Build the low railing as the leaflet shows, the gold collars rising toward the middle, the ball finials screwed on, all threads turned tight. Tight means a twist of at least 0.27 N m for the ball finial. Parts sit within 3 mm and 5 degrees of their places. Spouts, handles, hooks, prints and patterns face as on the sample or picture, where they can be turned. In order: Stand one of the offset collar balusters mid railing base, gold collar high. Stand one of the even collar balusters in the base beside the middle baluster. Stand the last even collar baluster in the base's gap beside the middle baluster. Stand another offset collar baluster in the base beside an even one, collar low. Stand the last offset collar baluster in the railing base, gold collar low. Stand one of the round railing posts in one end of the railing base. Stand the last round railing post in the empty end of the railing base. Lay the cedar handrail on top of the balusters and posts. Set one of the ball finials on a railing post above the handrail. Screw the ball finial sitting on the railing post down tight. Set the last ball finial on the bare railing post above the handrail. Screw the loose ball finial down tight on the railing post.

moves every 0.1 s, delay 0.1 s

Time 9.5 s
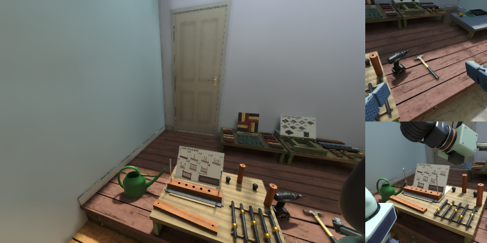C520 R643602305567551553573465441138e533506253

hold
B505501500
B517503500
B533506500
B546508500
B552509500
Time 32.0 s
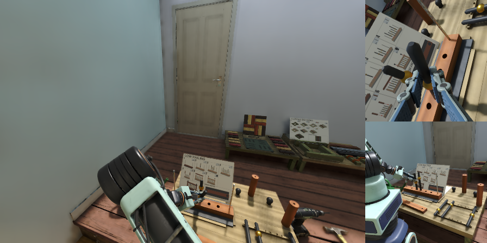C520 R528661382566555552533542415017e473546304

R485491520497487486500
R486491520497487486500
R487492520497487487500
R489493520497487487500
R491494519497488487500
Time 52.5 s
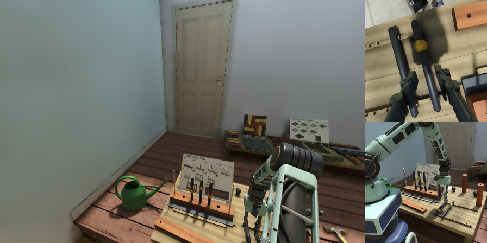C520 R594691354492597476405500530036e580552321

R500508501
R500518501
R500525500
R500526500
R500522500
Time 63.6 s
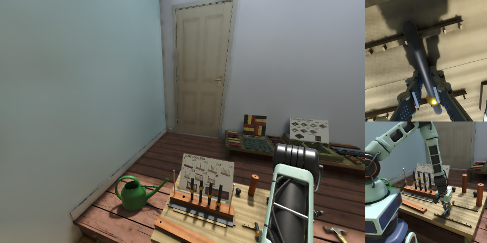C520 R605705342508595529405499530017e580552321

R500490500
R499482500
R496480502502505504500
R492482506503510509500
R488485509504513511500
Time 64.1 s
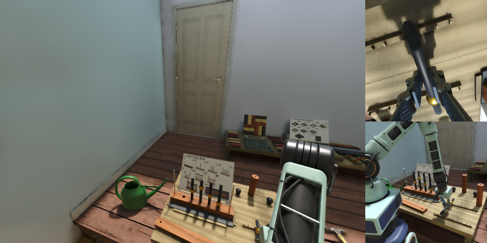C520 R603698342506595530406495535017e581546315

R483486512505514511500
R477487513505514511500
R474488514505515511500
R472489515504516510500
R470489515504515510500
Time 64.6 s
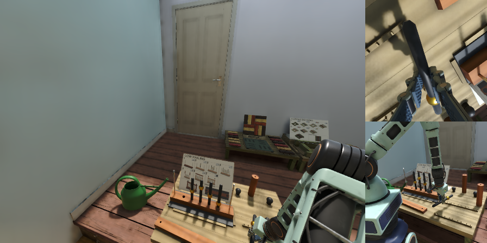C520 R592690349497593537422474557017e587540303

R468489515504515511500
R468490513503515511500
R467490513502515510500
R465490514502515510500
R465490513503514511500
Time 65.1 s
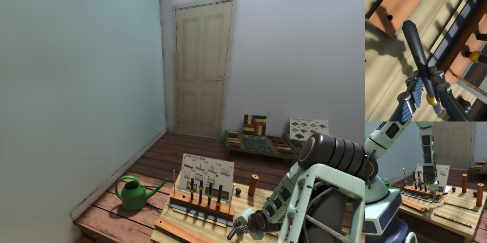C520 R573684357491589544451457576017e581536305

R464490513503515512500
R464491512502515511500
R463491512501514511500
R463490512501514512500e486497508
R464490512502514512500e487498508
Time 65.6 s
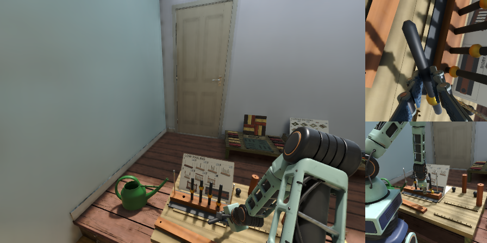C520 R555679363486586550481448584017e576535308

R464491511502514512500
R465490511502513512500
R466490511502513512500
R465490511503514513500
R467490512503513513500
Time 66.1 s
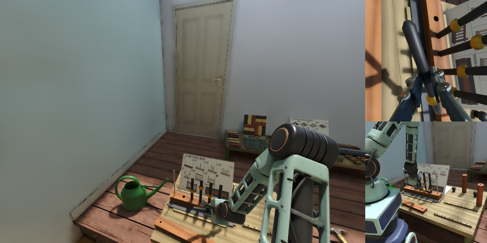C520 R535674370481580557516446582017e570534312

R469490512503513513500
R470490512504513513500
R472490512504513513500
R474490513504513513500
R476490513505513513500
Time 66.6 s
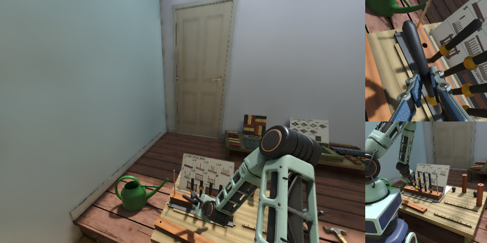C520 R519669376479572566549449571017e568538317

R478491513506512513500
R480491514506512513500
R483491515506512512500
R484491515506513512500
R486491515506513512500
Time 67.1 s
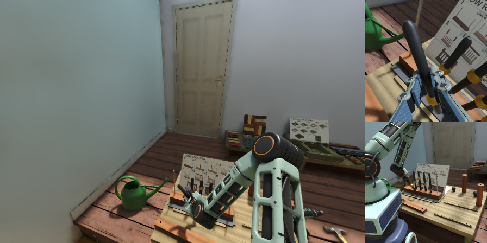C520 R508664384481559578575458551017e569546324

R489492516507513511500e495520516
R491492516507513511500
R492493517507513512500
R495494517507513511500
R496495517507513511500
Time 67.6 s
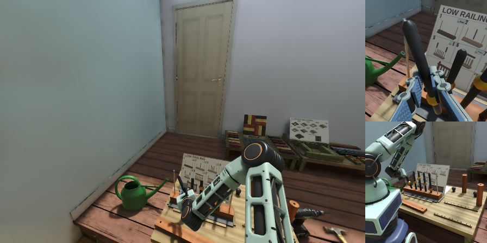C520 R503659393490546588593472525017e567558333

R497497517507513511500
R499498519507514511500
R501500519507513511500
R502503518506513511500
R503506515505511509500
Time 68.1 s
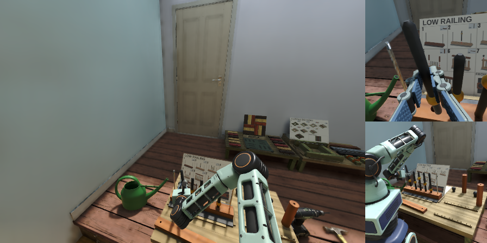C520 R503659403505534594600491498017e563573340

R502508512504509507500
R501509508502505505500
R501509504501502502500
R500506501500501501500
hold
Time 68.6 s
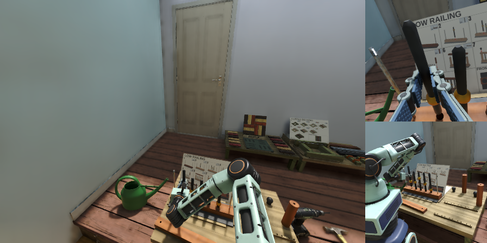C520 R504663408514530594599501486017e561584343

hold
hold
R501501500
R501503500500500499500
R501505500
R500506500
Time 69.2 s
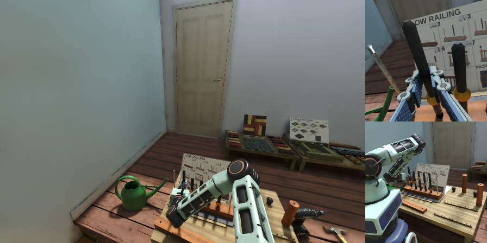C520 R504664408514531594599501485017e561585343

R500510500
R499513500
R500515500
R501515500
R500513500
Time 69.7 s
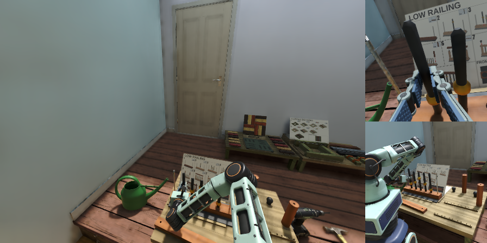C520 R503670408514531594599500485017e559589344

R500509500
R500507500
R500505500
hold
hold
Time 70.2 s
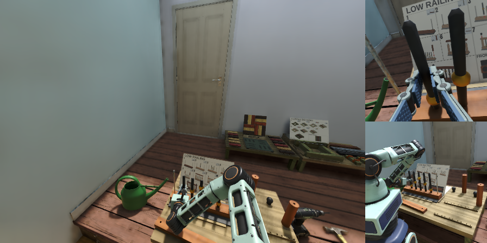C520 R503675408514531594599501485017e558593345

R500500500500500500519
hold
hold
hold
hold
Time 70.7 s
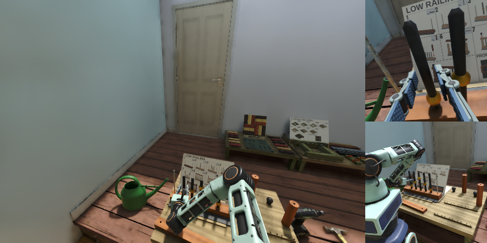C520 R503675408514531594599501485036e558593345

hold
R500500499
R499497491
R498493481
R498485473499498497500
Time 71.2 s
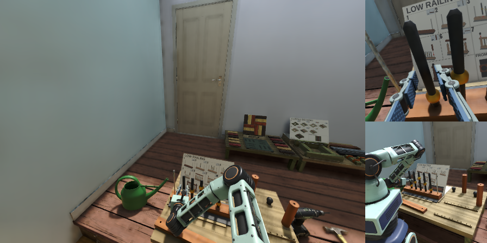C520 R503674405514531594599501485036e558593345

R500478470498495494500
R506473473496492491500
R514471480494490488528e514449486
R520471487494489486500
R522472491494489485500
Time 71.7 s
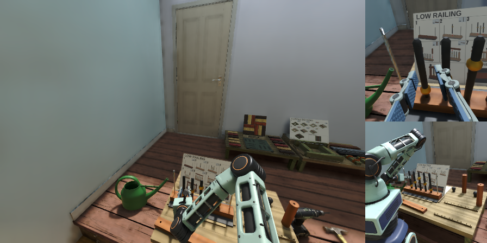C520 R508659392505536593598482502043e565571339

R524475494494490485500
R525477496494491486500
R527478498493490486500
R529478500493490486500
R529480501494490486500
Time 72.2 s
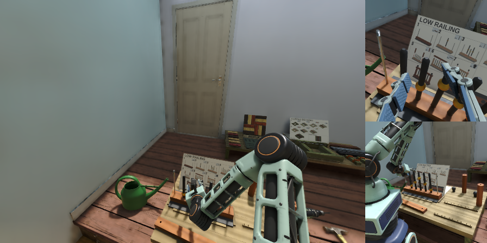C520 R520648390499546589589460522064e570546323

R528483503494490486500
R530484505493490486500
R531485505493490486500
R531486506494489486500
R531488508494489486500
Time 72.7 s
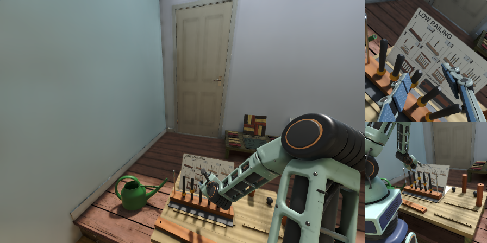C520 R538638392496557582567441545064e567523298

R532491509494489487500
R532493509494489487500
R533494510494489487500
R532495511494489486500
R533497512494489487500
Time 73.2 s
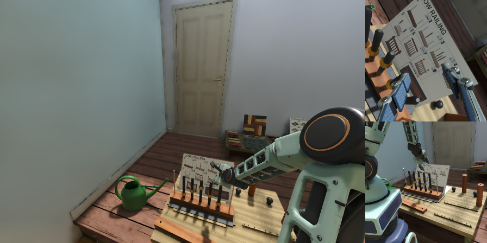C520 R554635397495567574542434562064e567519291

R532500512494489488500
R533502512495488487500
R533503512495488487500
R534504512494488487500
R533505511494488488500
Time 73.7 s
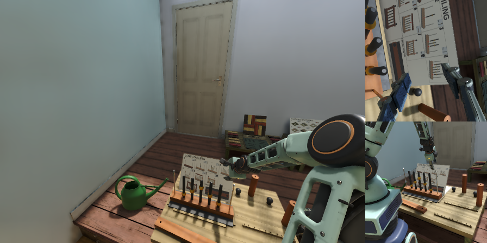C520 R572635403496575566510435575064e573523292

R533507511494487488500
R533508511495487489500
R534509510494487488500
R533510509494488488500
R531510509494488489500e517520510
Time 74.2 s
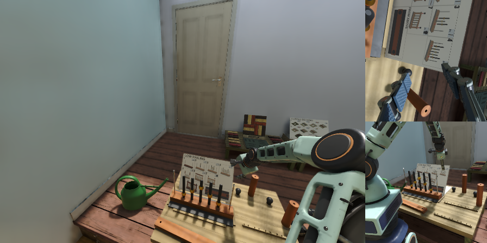C520 R590639409499583556477446581064e582532296

R532511508494487489500
R533512507494487489500
R531512506494487488500
R530512506495487488500
R531512505494487488500
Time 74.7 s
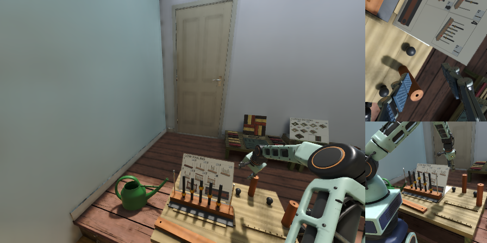C520 R608646413504589546447463576064e591543302

R530513504494488489500
R529513504494488488500
R528513504494487488500
R525513504494488488500
R521514503495489489500
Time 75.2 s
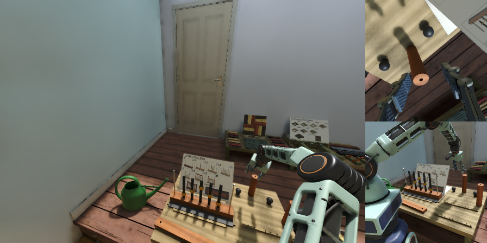C520 R624653415513592537424485563064e594554309

R515513504496491491500
R510510503497493493500e501511506
R505506502498496495500
R503503501
hold
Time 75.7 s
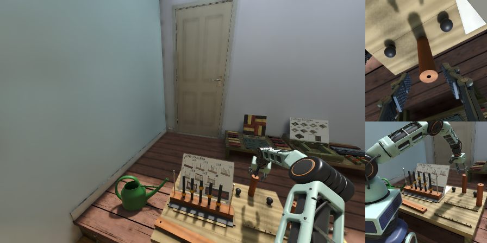C520 R630658417521592534415500553064e594561314

R500500500
hold
R500501500
R502510503
R504519507
R506526510
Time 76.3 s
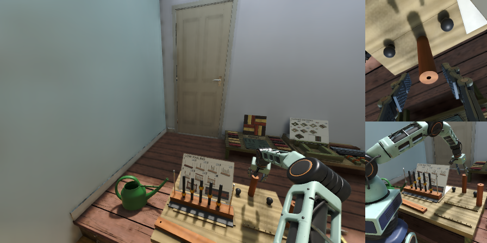C520 R631661418521592534415500553064e594562315

R506528511
R506529511
R506526510
R505522508
R504516506
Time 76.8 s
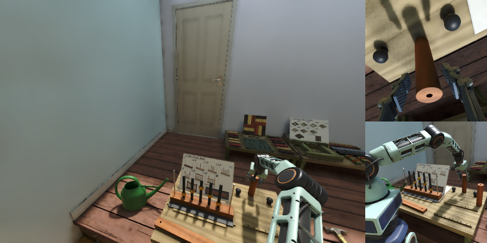C520 R634676423520592534415499553064e593577322

R502508503
hold
hold
R500500500500499500460
R500500500500499500460
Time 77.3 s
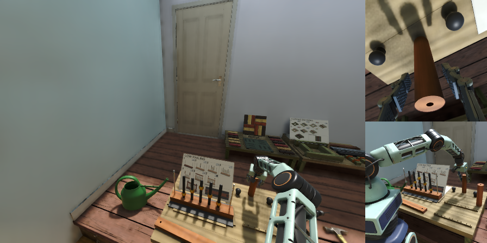C520 R635679424521592534415500553064e593582324

R500500500500500500460
R500500500500500500460
R500500500500500500460
R500500500500500500490
R500500500500500500490
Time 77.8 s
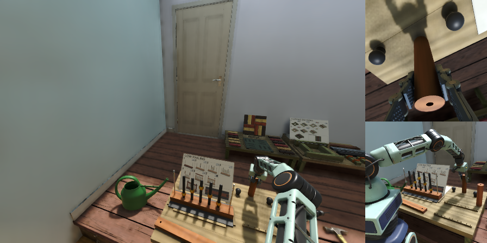C520 R635679424521592534415500553038e593582324

R500500500500500500490
R500499500
R499491498
R496480496
R489466491e503467487
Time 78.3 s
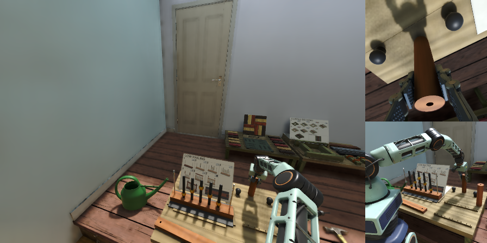C520 R634677424521592534415500553038e593580323

R481460486499499501500
R476457483499497501500
R473457482499497501500
R472456481499498501500
R473457481499498501500
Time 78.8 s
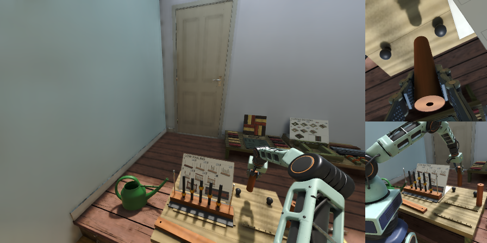C520 R623655416519592534413500550038e592558314

R474456481499498500500
R474456482499498500500e487465477
R474456482499498500500e486468476
R475456481499498499500e483468475
R473456480500498499500
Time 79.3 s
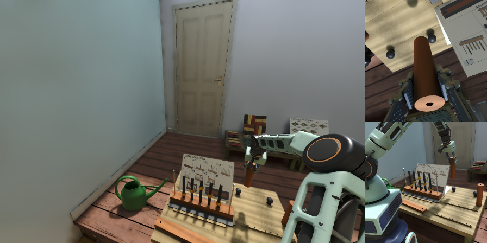C520 R609632406519592534412501547038e584537302

R470458480500498499500
R468461480500498500500
R466464480500498500500
R462468479500498501500
R461476479500498501500e475481476
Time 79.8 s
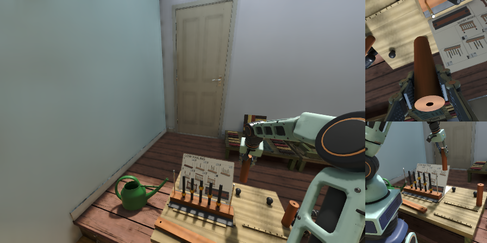C520 R592611394519591536410502544038e571520287

R465487482500498502500
R472498486
R483505493
R493509498
hold
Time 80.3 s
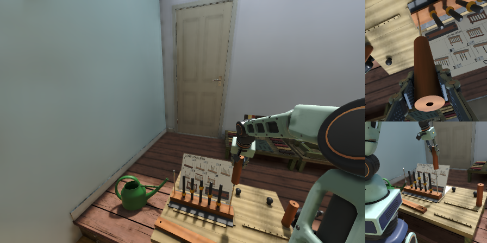C520 R578608387517592536409500542038e561513279

R500502500
R500499500500499500500
hold
hold
R500501500
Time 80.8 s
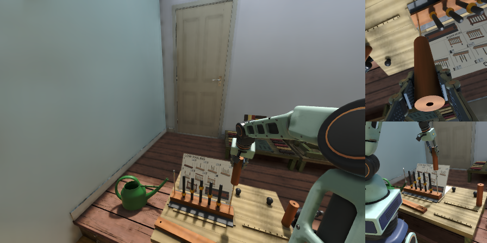C520 R578609387517592536409500541038e561513279

R500503500
R500505500
R500507500
R500508500
R500508500
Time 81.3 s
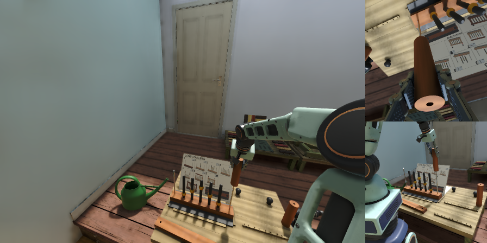C520 R578611387517592536409500541038e561514280

R500505499
hold
hold
hold
R500510501
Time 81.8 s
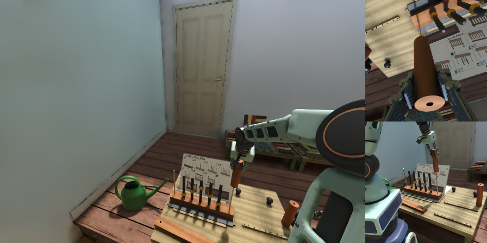C520 R578613387517592536409500541038e562514281

R500523501
R500535500
R500541500e511510517
R499544500e512512520
R500545500
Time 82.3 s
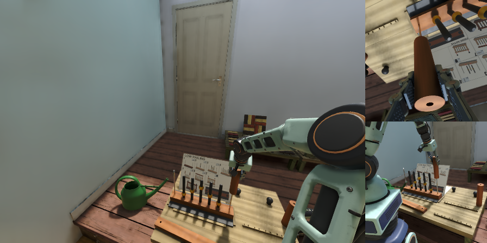C520 R578629387516592536409500541038e565517286

R499546499
R499545499
R500545500
R501541500
R500535499e498514524
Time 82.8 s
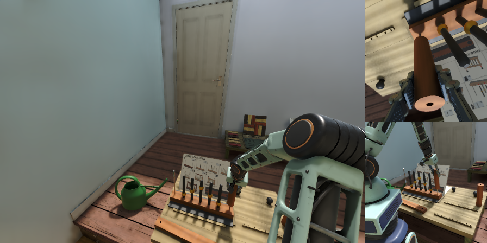C520 R578654387516592536409500541038e568525300

R499526500e498512518
R500519500e496509514
R500512500e495505510
R500506499e497502505
Re499501501
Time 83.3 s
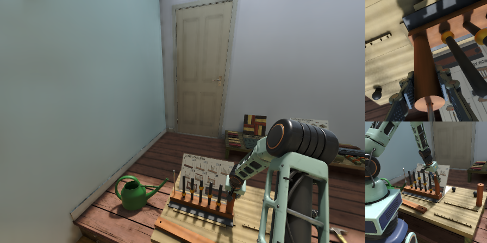C520 R578666387516592537409500541038e566530310

hold
hold
R500501500499500500518
hold
hold
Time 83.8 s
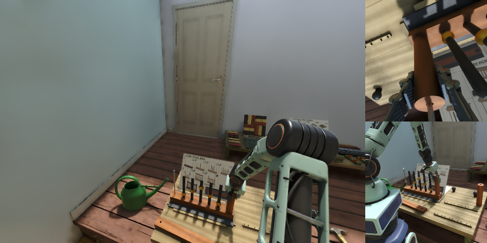C520 R578666387516592536409500541040e566530310

hold
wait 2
R500499499
R498491496
R497481491
R496476479499502502500
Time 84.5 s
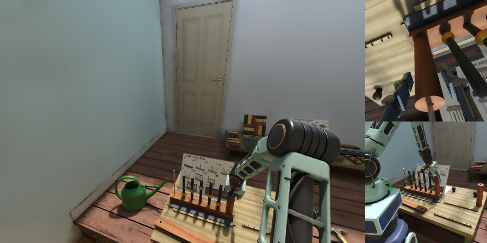C520 R577665386516592536409500541056e566530309

R498478467497504503508
R512488461496505503500
R528499462496506502500
R543504472496507501500
R552503484498508500500
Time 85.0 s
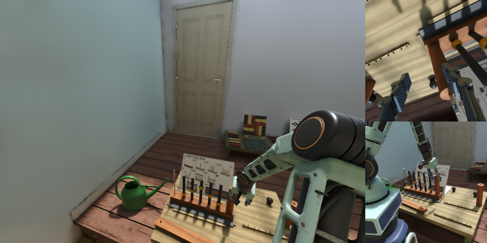C520 R582656370516594531412499547064e568522294

R555501494499507499500e527510489
R557498498500507499500e527512490
R556497501501507498500e524512493
R557497502501508498500
R555497504501507498500
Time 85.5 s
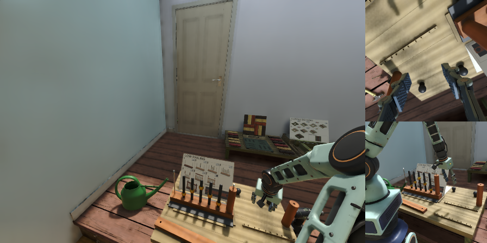C520 R612656366521594527419501559064e582527288

R556496504502507498500
R555496503502507498500
R555497502502507499500
R550501501501507499500e521521498
R543505501501507499500
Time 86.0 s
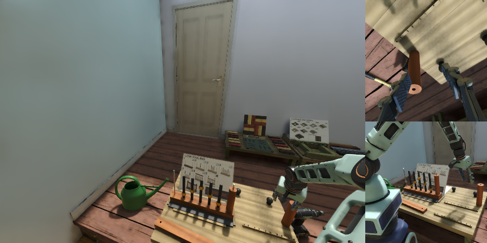C520 R642655368525593526428500569064e594536286

R528508501501505499500
R516508502501503500500
R506505501
hold
R500500500500500499500
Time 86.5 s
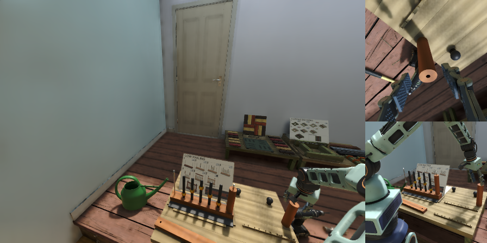C520 R656658368527593525434499575064e600545286

hold
R500502501
R502509503
R505519506
R508526508
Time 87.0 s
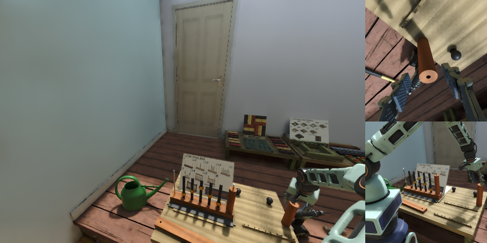C520 R656660369528593525434500575064e601546288

R509529508
R509528507
R508527506
R506522506e507520507
R505516505
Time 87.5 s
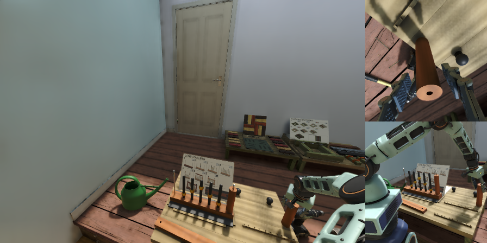C520 R661675372527593525434500575064e605557294

R503508502
hold
hold
R500500500500500500460
R500500500500500500460
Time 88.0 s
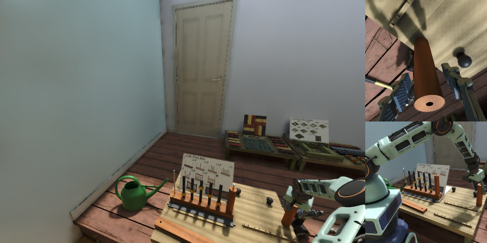C520 R662679374528593525434500575064e607561295

R500500500500500500460
R500500500500500500460
R500500500500500500460
hold
hold
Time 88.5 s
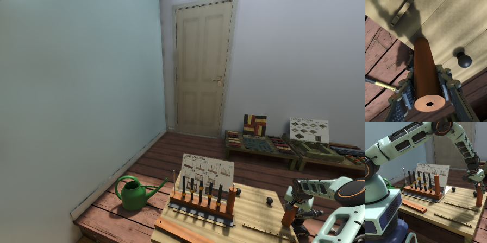C520 R662679374528593525434500575039e607561295

hold
R500499500
R498491499
R494481499500499500500
R481473505500497500500
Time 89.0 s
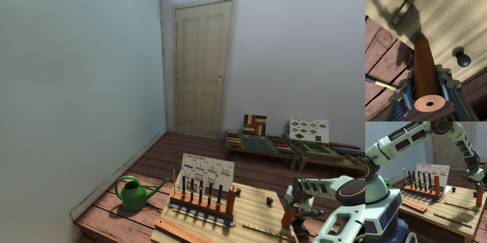C520 R661677373528593525434500575039e606560295

R467470511500495500500
R459472516500495500500
R456475518499495501500e483478504
R456478519499495501500e483481505
R455478521500495501500e481481506
